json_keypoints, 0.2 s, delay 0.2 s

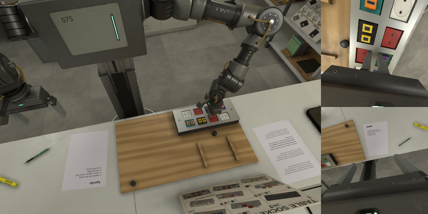R 367 -202 429, 0 0 -100, 0 -100 0, 110. L 284 456 67, -1 -1 -100, -100 0 1, 17. Base. Camera 745 130 935, -54 7 -84, 20 98 -4
{"right": {"points": [366.7, -201.9, 548.5, 366.7, -136.9, 428.5, 366.7, -266.9, 428.5]}, "left": {"points": [284.8, 457.9, 187.0, 265.0, 456.3, 67.2, 302.3, 456.1, 66.8]}, "base": [0.0, 0.0, 0.000]}

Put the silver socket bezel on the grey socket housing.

{"right": {"points": [366.8, -201.9, 548.4, 366.8, -136.9, 428.4, 366.8, -266.9, 428.4]}, "left": {"points": [286.1, 457.5, 191.0, 258.8, 455.4, 71.3, 311.0, 455.2, 70.8]}, "base": [0.0, 0.1, 0.000]}
